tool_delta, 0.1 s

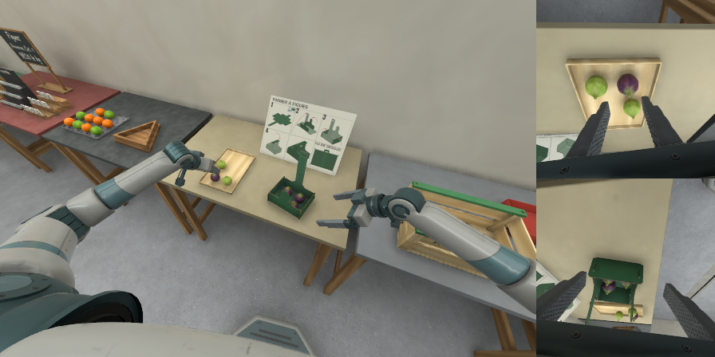R 226 638 401, -53 75 40, -60 1 -80, 128. L -254 654 615, 13 84 53, -97 0 23, 53. Base. Head 13 49. Camera 1555, 0 76 65, 100 0 0

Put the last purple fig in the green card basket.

R500500500500500500501 L501508500499498498500 B500500500
